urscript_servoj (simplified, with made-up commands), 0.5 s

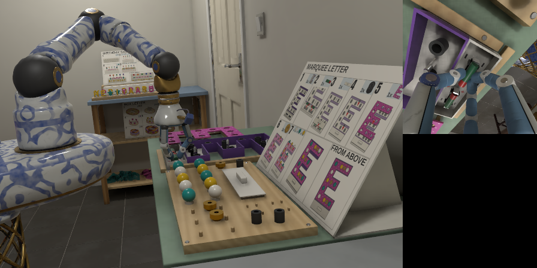R joints -51 65 -78 135 79 65 125, 376 -62 12, 0 2 -100, -91 41 1, 7, tips 0 -16 145, 6 7 142, -6 8 142. Torso joints 516. Base. Camera -128 -1035 304, 51 83 -21, 84 -54 -7
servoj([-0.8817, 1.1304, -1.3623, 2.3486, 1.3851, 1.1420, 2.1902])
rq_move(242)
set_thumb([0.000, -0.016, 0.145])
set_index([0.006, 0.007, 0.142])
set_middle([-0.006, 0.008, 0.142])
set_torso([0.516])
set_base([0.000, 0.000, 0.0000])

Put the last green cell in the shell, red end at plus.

servoj([-0.8733, 1.1282, -1.3551, 2.3550, 1.3997, 1.1370, 2.1731])
rq_move(255)
set_thumb([0.000, -0.003, 0.139])
set_index([-0.002, -0.001, 0.136])
set_middle([0.002, 0.000, 0.136])
